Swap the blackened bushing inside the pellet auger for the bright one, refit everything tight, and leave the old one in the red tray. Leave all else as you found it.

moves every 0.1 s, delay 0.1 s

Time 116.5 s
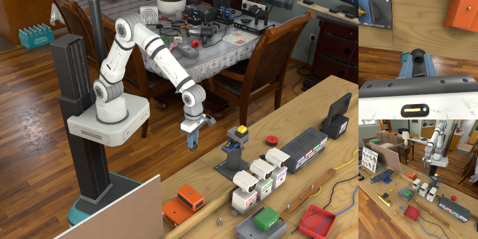C535 R515729540500600500445500416024e452628594

R533462515500493500500
R529467512500494500500
R522474510500495500500
R513484506
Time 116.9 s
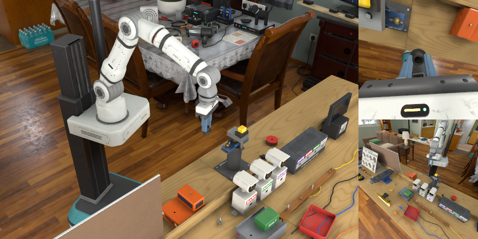C535 R527715545500600500453500412024e455628597

R506493503
hold
hold
hold
hold
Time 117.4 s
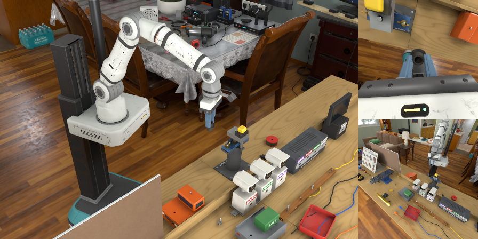C535 R529713546500600500453500412024e456629597

hold
B503500499
B509500496
B516500493
B523500489
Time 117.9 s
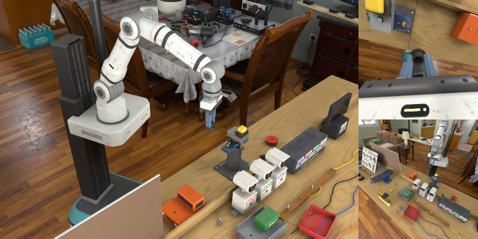C535 R531713545500600500453500412024e459629596

B529499484
B534499481
B538499480
R500500499 B543498478
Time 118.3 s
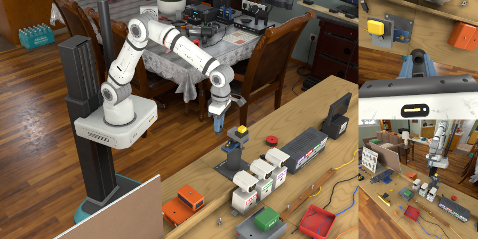C535 R538713537500600500451500413024e467629590

B547497476
B549497476
B549497477
B549496480
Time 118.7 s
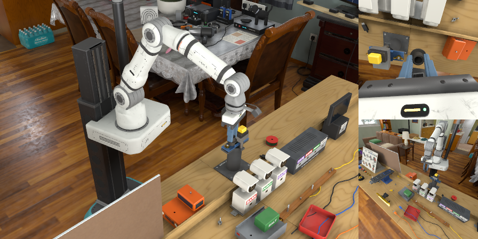C535 R551713518500600500445500416024e485629574

B549495482
R501500500 B547495486
B544495490
B540495495
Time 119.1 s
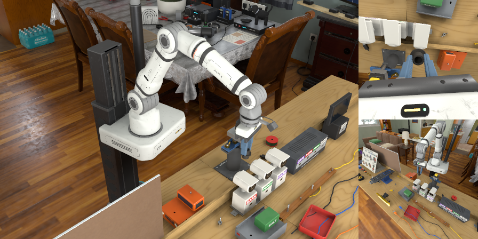C535 R561713499500600500439500421024e499629560

B535494498
B530494501
B524493504
B517493507
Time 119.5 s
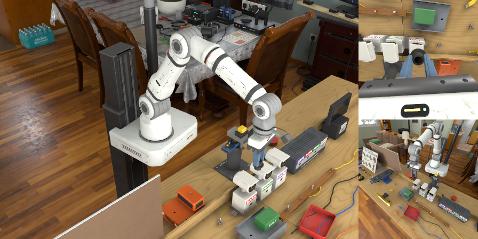C535 R569713486500600500436500423024e509629551

B510493509
hold
hold
hold
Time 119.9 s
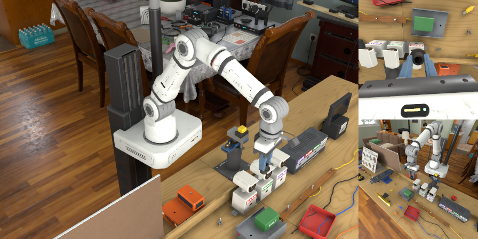C535 R573713484500600500436500423024e511629549

hold
hold
hold
R510505499 B500500500
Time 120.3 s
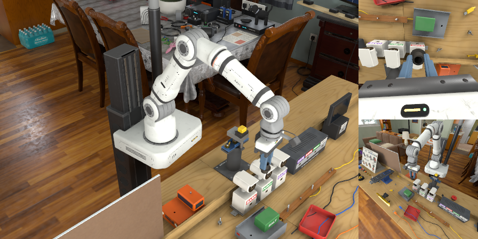C535 R573713485500600500437500423024e511629549

R521511497
R534523494
R540532494500499500500
R542537494
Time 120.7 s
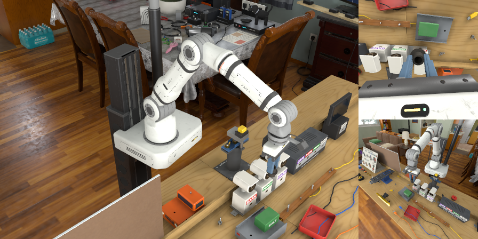C535 R583720483499600500437500423024e521636544

R543539493
R542539493500499499500
R541539494
R540539494
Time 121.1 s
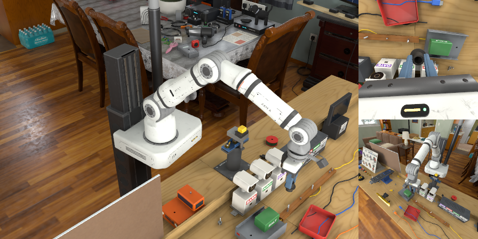C535 R601736480499600500438500422024e536651537

R540540494
R540541494500499499500
R537541494
R528534495
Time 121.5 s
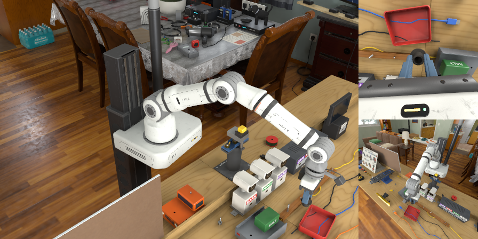C535 R618753478500600501439500421024e548672531

R519525497499499500500
R509512498
hold
R500499500
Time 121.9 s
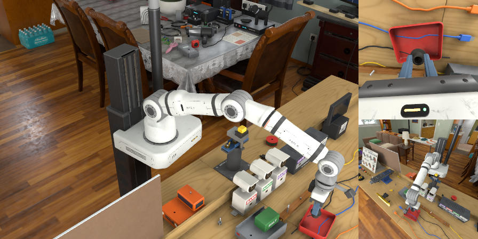C535 R625763476499600500439500420024e552681530

hold
R500501500
R500507500
R501514499
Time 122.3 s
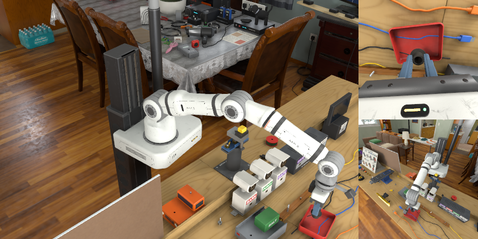C535 R625763476500600500439500421024e552682530

R501520500
R500521500
R500516500
R499510500
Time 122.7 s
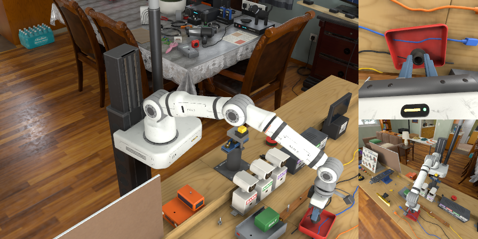C535 R625771476500600500439500421024e554686529

hold
hold
R500501500
hold
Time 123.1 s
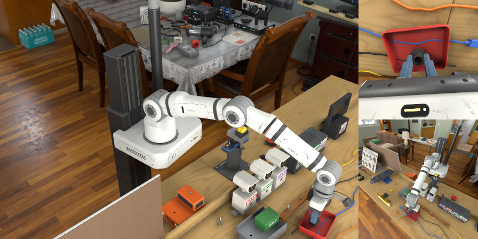C535 R625773476500600500439500421024e554687529

R500501500500500500540
R500501500500500500540
R500501500500500500540
R500501500500500500540
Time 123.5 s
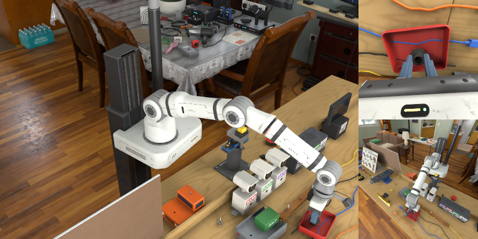C535 R625773476500600500439500421028e554687529

R500500500500500500540
R500499500500500499540
R500499500500500500535
R500499500500500500500
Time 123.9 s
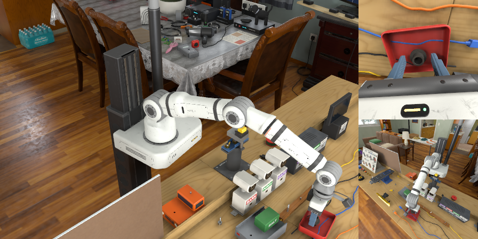C535 R625773476500600500439500421064e554687529

hold
hold
hold
hold
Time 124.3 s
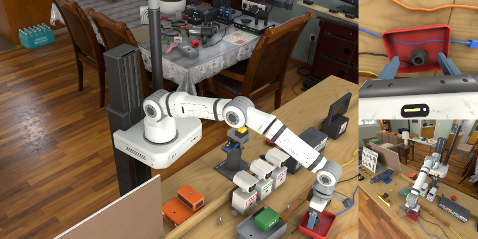C535 R625773476500600500439500421085e554687529

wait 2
R499498500
R499489500
R498478501
R492466503
R485457506
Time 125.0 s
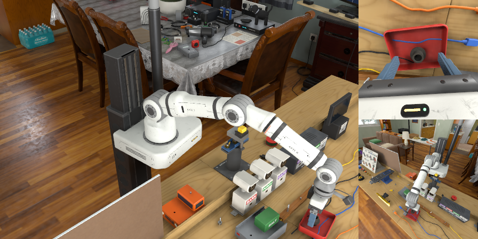C535 R624767476500600500439500420085e552681530

R478453509
R474455511
R471457511
R470458511
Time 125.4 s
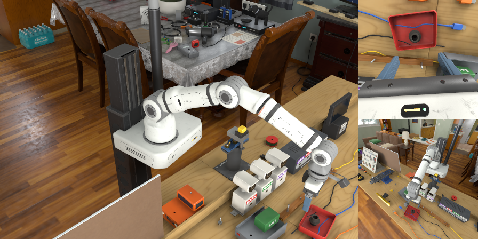C535 R615748480500600500439500421085e543660535

R470458511
R470458512
R470458512
R469459512
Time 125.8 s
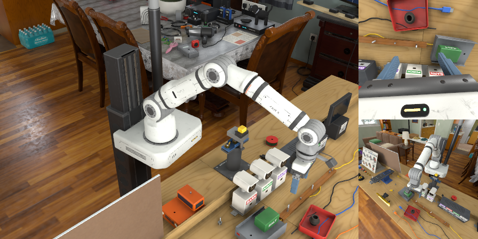C535 R602731485500600500439500421085e531644542

R469460512
R470462511
R476469509
R483478507
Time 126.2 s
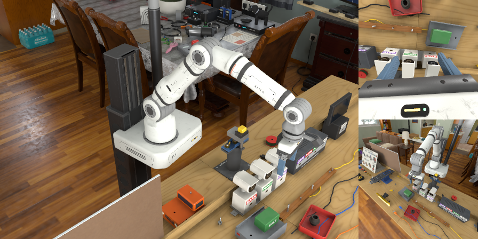C535 R590714490500600500439500421085e520633549

R492489503
hold
hold
R500501500
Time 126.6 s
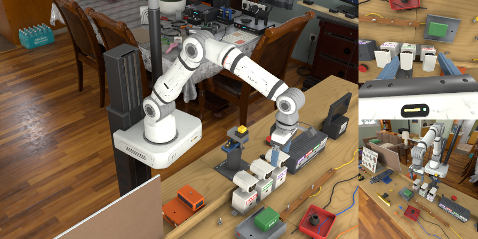C535 R586710491500600500439500421085e518631550

hold
hold
hold
hold
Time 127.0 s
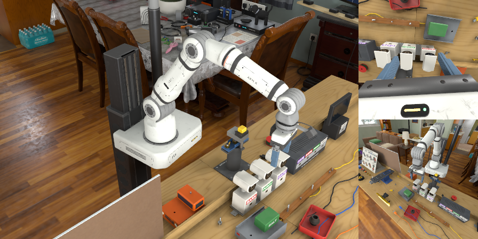C535 R586710491500600500439500421085e518631550

hold
hold
hold
hold
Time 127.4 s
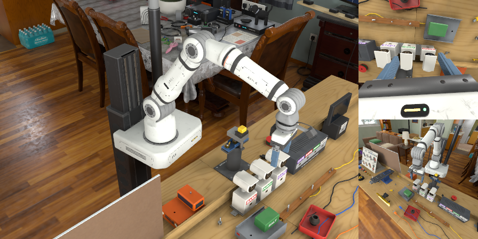C535 R586710491500600500439500421085e518631550

done
